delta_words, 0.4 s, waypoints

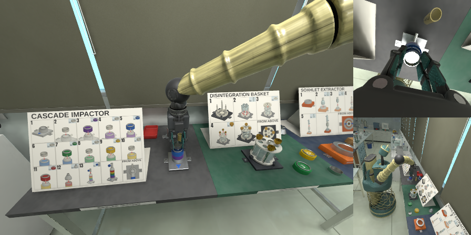R 5 355 391, 0 100 1, 100 0 9, 37. Base. Camera 472, 0 51 86, 100 0 0

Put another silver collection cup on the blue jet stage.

R down 7 near 1 close 6 B500500500
